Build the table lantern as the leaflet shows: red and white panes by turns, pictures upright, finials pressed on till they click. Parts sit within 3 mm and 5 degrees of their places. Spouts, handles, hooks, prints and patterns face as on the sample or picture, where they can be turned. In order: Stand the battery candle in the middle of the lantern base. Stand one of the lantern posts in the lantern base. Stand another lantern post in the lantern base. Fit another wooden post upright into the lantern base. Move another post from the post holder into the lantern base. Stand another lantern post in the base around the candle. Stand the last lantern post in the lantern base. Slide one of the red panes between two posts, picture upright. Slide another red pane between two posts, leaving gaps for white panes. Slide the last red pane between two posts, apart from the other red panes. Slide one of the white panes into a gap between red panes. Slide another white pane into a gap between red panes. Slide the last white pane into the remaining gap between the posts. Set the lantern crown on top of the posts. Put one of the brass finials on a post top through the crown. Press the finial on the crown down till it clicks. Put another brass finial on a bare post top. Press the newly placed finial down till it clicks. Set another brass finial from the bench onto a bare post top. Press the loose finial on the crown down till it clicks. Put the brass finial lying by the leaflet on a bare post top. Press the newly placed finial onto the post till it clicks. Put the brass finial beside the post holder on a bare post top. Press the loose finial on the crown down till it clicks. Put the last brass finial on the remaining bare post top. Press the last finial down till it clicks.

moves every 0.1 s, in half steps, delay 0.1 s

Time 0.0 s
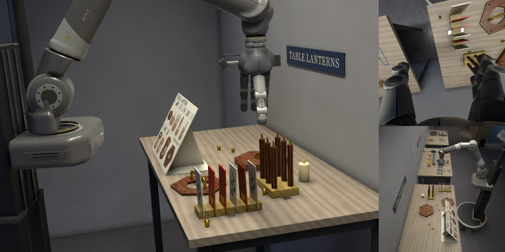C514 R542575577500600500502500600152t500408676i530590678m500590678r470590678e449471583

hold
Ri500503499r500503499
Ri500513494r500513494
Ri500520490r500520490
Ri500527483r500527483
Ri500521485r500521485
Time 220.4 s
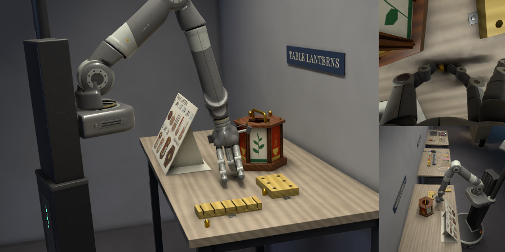C514 R531652679519598498490500400021t500476676i530625657m500520678r470624657e485491679

Rt500505500m500494500
Rt500505500m500494500
Rt500505500m500494500
Rt500502499m500495498
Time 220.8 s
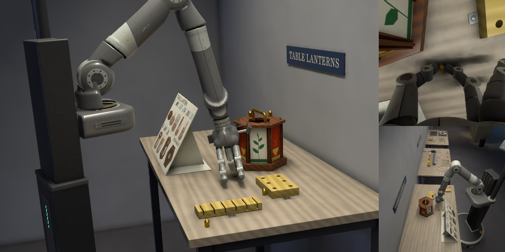C514 R531652679519598498490500400013t500480676i530625657m500516679r470624657e485491679

Rt500506497i500497503m500490495r500495504
Rt500509496i500492507m500485493r500493506
Rt500510496i500491508r500492506
R500494500t500510496i500491507m500486494r500492506
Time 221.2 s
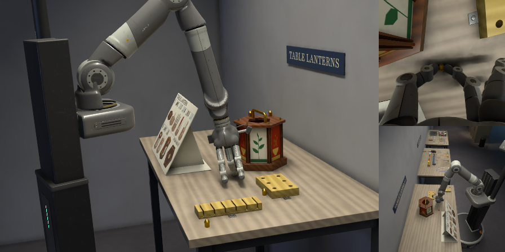C514 R531652679519598498490500400011t500480676i530618663m500514678r470618663e485491679

R500482500i500491506r500492506
R500462500i500493505r500492505
R500442500i500492505r500492505
R500428500i500492505r500492505
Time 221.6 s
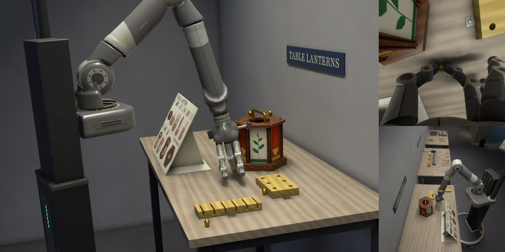C514 R531644679520598498490500400010t500480676i530608670m500514678r470608669e480485678

R500420503r500492505e444448487
R504416505i500495502r500492505
R505414503
R508414509i500497502r500496502
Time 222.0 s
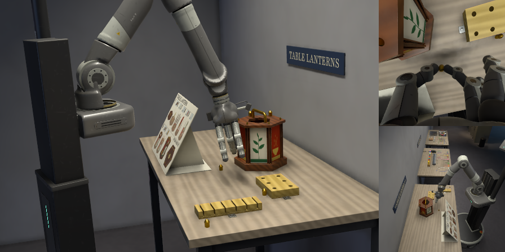C514 R532626680520598498490500400010t500480676i530600674m500514678r470599675e467474676

R510412512i500495502r500499500
R517410517
R526408525i500498501r500498500
R537422537t500510496i500498501r500497501
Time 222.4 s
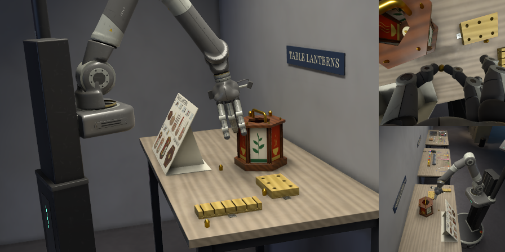C514 R536606683520598499490500400010t500480676i530596676m500514678r470597675e454467674

R547442549
R548470551
R541496542
R526514525
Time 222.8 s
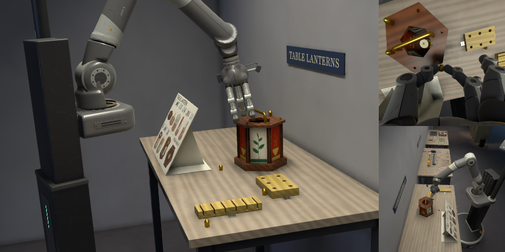C514 R545598693519598498490500400010t500480676i530595677m500514678r470595676e456468678

R511522509
R501520502
hold
hold
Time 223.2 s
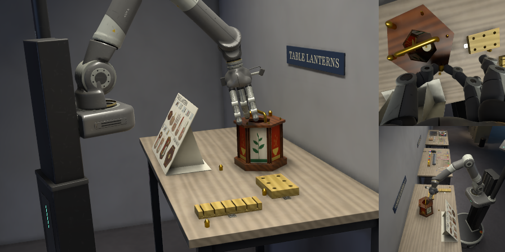C514 R547602695519598498490500400010t500480676i530594677m500514678r470595676e459470680

hold
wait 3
R499508498
R499514498
R502516499
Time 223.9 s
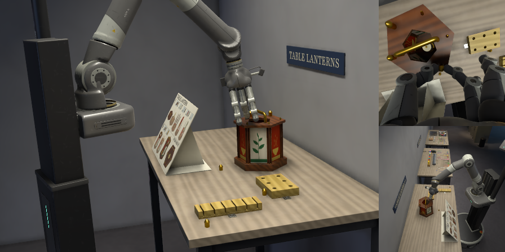C514 R546603695519598498490500400010t500480676i530594677m500514678r470595676e460471680

R502514499
R500514500
R498512501
R500506500
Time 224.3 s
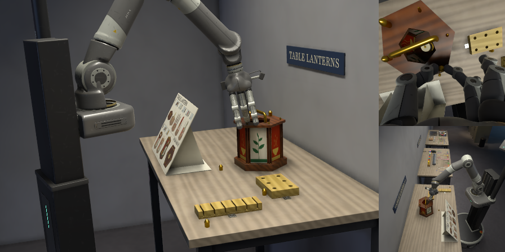C514 R547606694519598498490500400010t500480676i530594677m500514678r470595676e462472681

R500502500
hold
hold
Rt500505498m500493497
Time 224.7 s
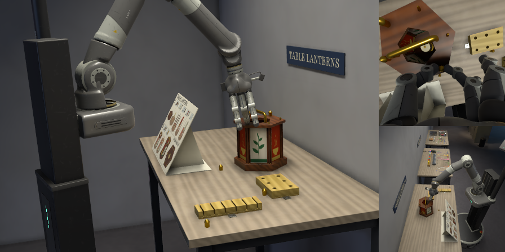C514 R547606694519598498490500400010t500481676i530594677m500514678r470595676e462472681

Rt500499500m500499500
Rt500498500m500501500
Rt500497500m500502500
Rt500496500m500503500
Rt500497500m500503500
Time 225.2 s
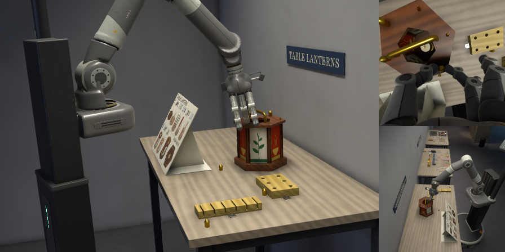C514 R547606694519598498490500400015t500478676i530594677m500517678r470595676e462472681

Rt500499500i500502499m500503500r500502499
Ri500516492m500503500r500515492
R500494500i500519489r500517491
R500486500i500516490r500516490
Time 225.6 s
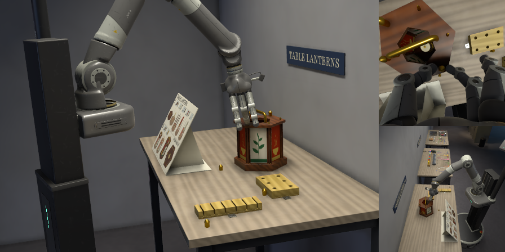C514 R547606694519598498490500400021t500476676i530604672m500520678r470603672e462472681

R500482500500500503500i500513491r500515489
R500484500501500507500i500512491r500513490
R502488499501500510500i500509493e510504487
R502490499500500516500r500505496
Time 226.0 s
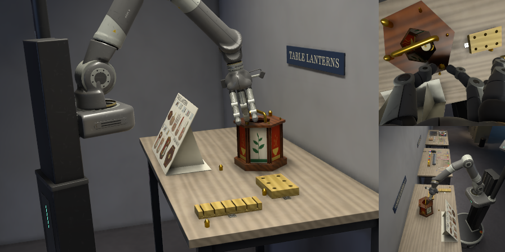C514 R547603695516599499490500400022t500476676i530621660m500521678r470621660e462471679

R502492499500500516500i500502498
R501494502502500512500
Ri500502498
R499498498i500503497
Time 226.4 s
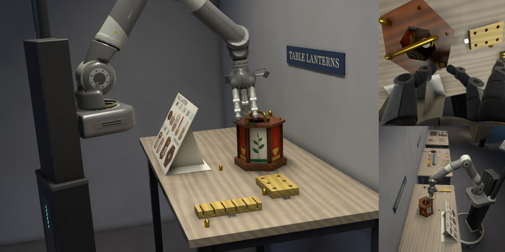C514 R547601695507600499490500400022t500476676i530622659m500521678r470624657e465473678

R499500498501500502500
R500500500
hold
Rt500505500i500502498m500495500
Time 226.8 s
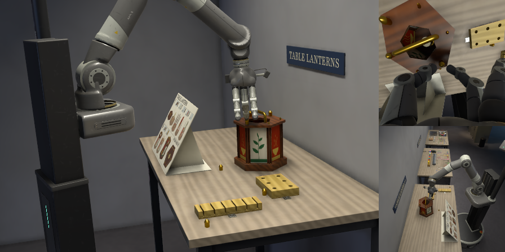C514 R547601694506600500490500400022t500476676i530622659m500521678r470624657e465473678

hold
Rt500505500i500503497m500495500
Rt500505500m500495500
Rt500505500m500495500
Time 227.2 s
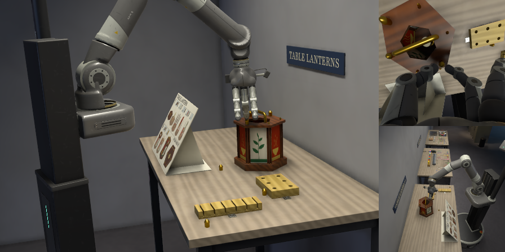C514 R546601694506600500490500400012t500481676i530621660m500516678r470624657e465473678

Rt500505500m500495500
Rt500505500m500495500
Rt500505500m500495500
Rt500505500m500496500
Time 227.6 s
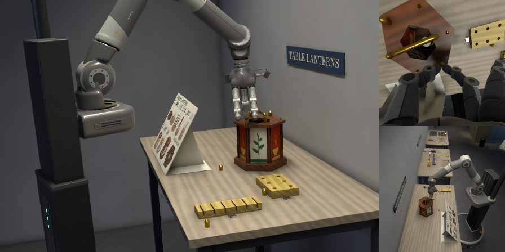C514 R546601694506600500490500400000t500487676i530621660m500510678r470624657e465473678

Rt500502499i500503497m500496498
R500504500t500509496i500501499m500484493r500496504
R500514500t500505498i500492506m500491496r500493506
R500526500t500503499i500494505m500495498r500493506
